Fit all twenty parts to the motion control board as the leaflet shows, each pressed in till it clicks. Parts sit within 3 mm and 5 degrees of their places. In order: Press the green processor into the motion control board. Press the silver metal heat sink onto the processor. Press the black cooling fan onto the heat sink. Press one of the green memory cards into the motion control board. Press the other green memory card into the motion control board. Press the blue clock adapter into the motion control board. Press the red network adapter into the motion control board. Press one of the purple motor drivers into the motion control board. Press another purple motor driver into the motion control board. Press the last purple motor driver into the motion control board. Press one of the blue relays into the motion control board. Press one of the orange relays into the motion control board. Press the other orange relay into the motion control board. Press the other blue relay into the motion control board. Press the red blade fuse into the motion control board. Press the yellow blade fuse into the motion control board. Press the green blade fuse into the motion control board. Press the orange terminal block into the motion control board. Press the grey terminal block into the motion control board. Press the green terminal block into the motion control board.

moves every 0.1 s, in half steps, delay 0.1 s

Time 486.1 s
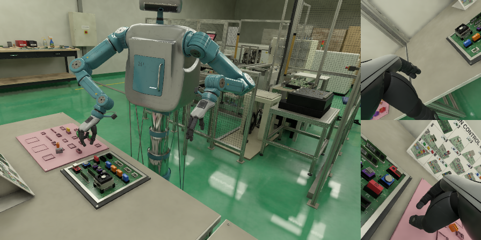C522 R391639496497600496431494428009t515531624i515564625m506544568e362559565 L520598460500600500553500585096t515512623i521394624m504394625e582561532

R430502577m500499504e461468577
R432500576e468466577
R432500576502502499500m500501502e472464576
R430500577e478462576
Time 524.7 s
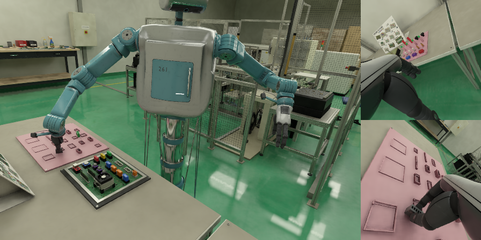C522 R353649497498600505464495593000t515535624i516557625m507544563e380564529 L603598455500600500521500598096t515512623i521394624m504394625e615553550

hold
R501494502
R501484502
R504468499500498500500
R511456496502494499500e478476515
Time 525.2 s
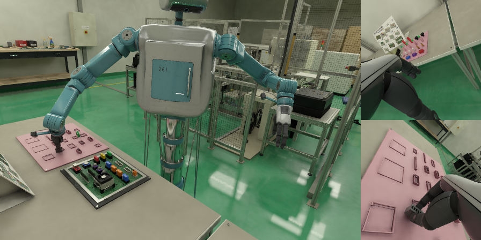C522 R353648497498600505464495593001t515535624i516557625m507545562e379563530 L603598455500600500521500598096t515512623i521394624m504394625e615553550

R529456491502482499500e478476517
R547466483500470500500
R559482481500464500500
R563494480500464500500
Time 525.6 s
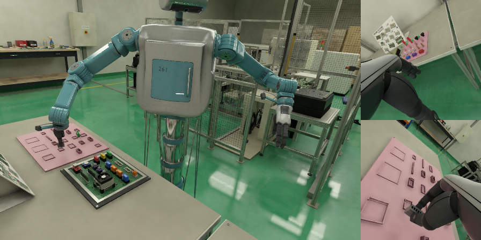C522 R359639495497600505452494588001t515535624i516557625m507545562e375559533 L603598455500600500521500598096t515512623i521394624m504394625e615553550

R562500478500464500500
R562500478501462497500
R564500478501462497500
R563502480500462500500
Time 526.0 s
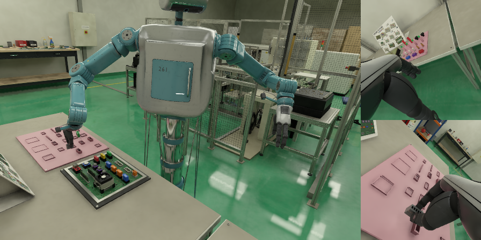C522 R371638491496600504432494574001t515535624i516557625m507545562e377561533 L603598455500600500521500598096t515512623i521394624m504394625e615553550

R563502480500462500500
R560500479500464500500e512508484
R562500478500464500500e513508481
R562500478499462498500e515510483
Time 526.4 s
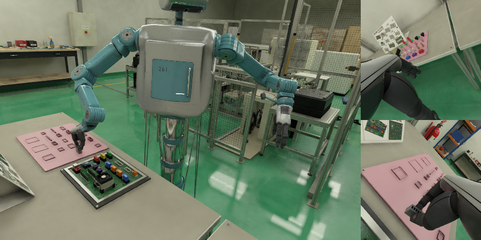C522 R386638486495600503413494549001t515535624i516557625m507545562e380563530 L603598455500600500521500598096t515512623i521394624m504394625e615553550

R563500480499462498500e518512484
R560500479500462500500e517512482
R560500479500462500500e519512479
R562500478500464500500e519510479
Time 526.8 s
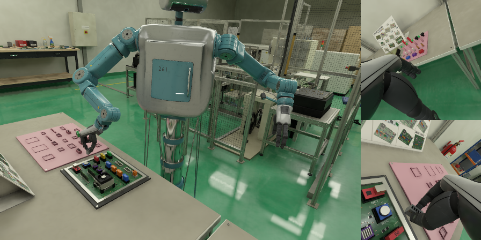C522 R399638482495600501403495522001t515535624i516557625m507545562e383566527 L603598455500600500521500598096t515512623i521394624m504394625e615553550

R562500478499464498500
R563500480499462498500
R561500481500462500500
R562500478498462501500
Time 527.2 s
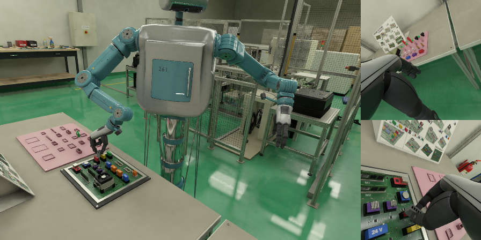C522 R412638477495600500400495495001t515535624i516557625m507545562e388568522 L603598455500600500521500598096t515512623i521394624m504394625e615553550

R562500478497462499500
R561500481499462498500e521502473
R561500481500464500500e522500470
R560500479500464500500
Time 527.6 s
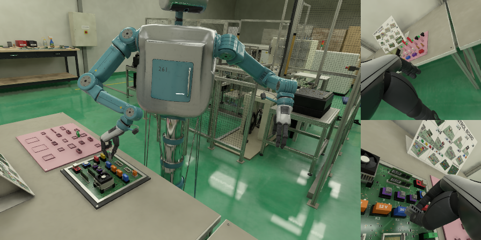C522 R426638473496600498406495467001t515535624i516557625m507545562e392570517 L603598455500600500521500598096t515512623i521394624m504394625e615553550

R560502479500462500500
R560504479500462500500
R555512483499466498500
R548522485499472498500
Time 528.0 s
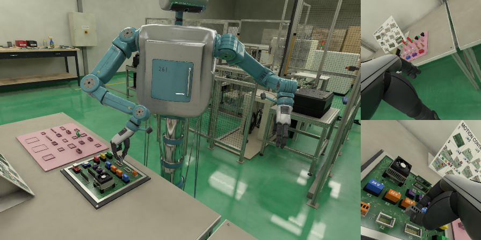C522 R437639469496600497417495445001t515535624i516557625m507545562e398570512 L603598455500600500521500598096t515512623i521394624m504394625e615553550

R530530488500482500500e521504487
R515532495500490500500
R506520498
hold
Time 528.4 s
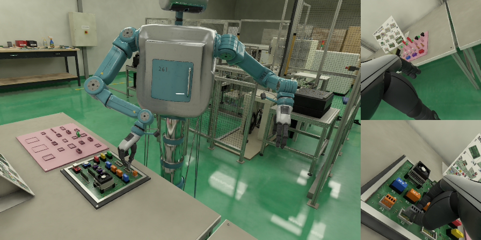C522 R446644465496600496428495431001t515535624i516557625m507545562e402572510 L603598455500600500521500598096t515512623i521394624m504394625e615553550

hold
Rt503513495
R499502498
R497504499
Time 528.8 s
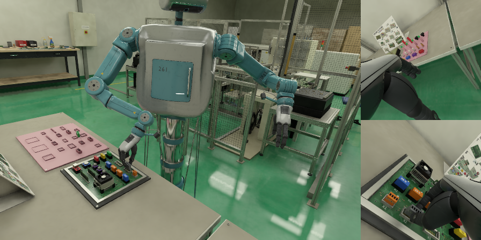C522 R446645466497600496428495431001t515535624i516557625m507545562e403572510 L603598455500600500521500598096t515512623i521394624m504394625e615553550

R497504499502500499500
R497506499
R499510498
R500512500
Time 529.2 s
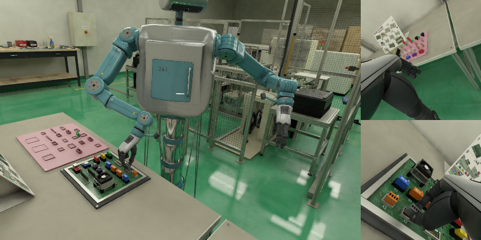C522 R446646465497600497428496431000t517536624i516557625m507545562e403572510 L603598455500600500521500598096t515512623i521394624m504394625e615553550

R500512500
hold
hold
hold
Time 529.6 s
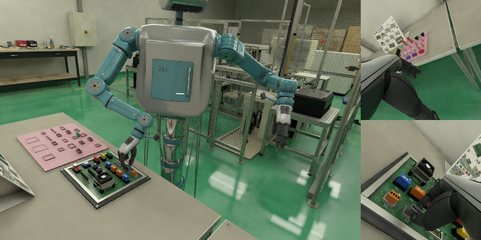C522 R446648465497600497428495431000t516536623i516557625m507545562e403573510 L603598456500600500521500598096t515512623i521394624m504394625e615553550

R500502500
Rt502516495i502486495m500500501
R498504501t503526489i504475489
R498508501t504533484i506469484
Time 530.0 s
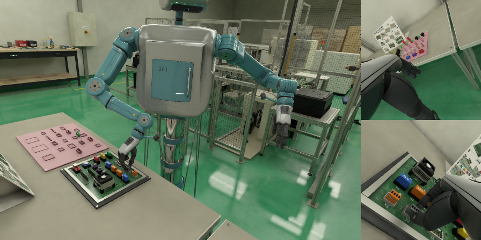C522 R446648465497600497428496431000t516536624i516557625m507545563e404573510 L603598455500600500521500598096t515512623i521394624m504394625e615553550

R499514503i506469483
R499522504t505533483
R499528504i506469483
R497532505t504532484i506468482
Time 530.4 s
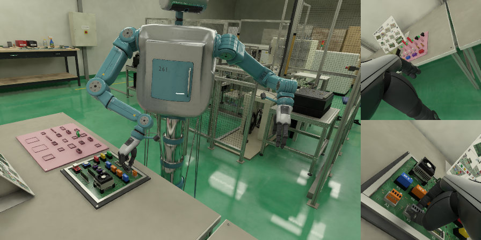C522 R446649465497600496428495431000t515537623i516557625m507545563e404573511 L604598456500600500521500598096t515512623i521394624m504394625e615553550

hold
hold
R497518503
R497506503
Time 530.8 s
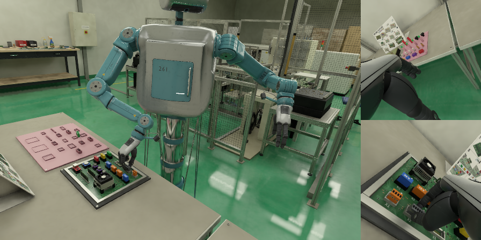C522 R446649465497600495428495431000t515537623i516557625m507545563e404573511 L604598456500600500521500598096t515512623i521394624m504394625e615553550

R498498501
R498492501e494492494
R498490501
hold
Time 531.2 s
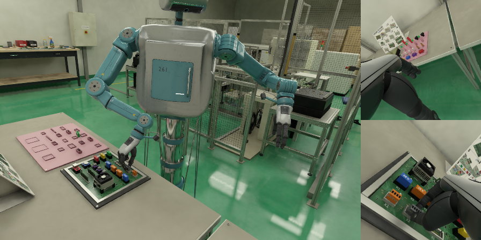C522 R446648465497600497428496431000t515537623i517557625m507545563e403573510 L603598455500600500521500598096t515512623i521394624m504394625e615553550

hold
hold
R500502500
R500506500t503525490i504475488
Rt501509497i501491497
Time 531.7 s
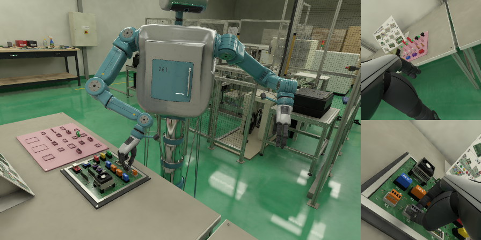C522 R446648465497600497428496431000t515536623i517556625m507545563e403572510 L603598455500600500521500598096t515512623i521394624m504394625e615553550

Rt500499500i500501500
Ri500501500
Rt500499500i500502500
Rt500499500i500502500
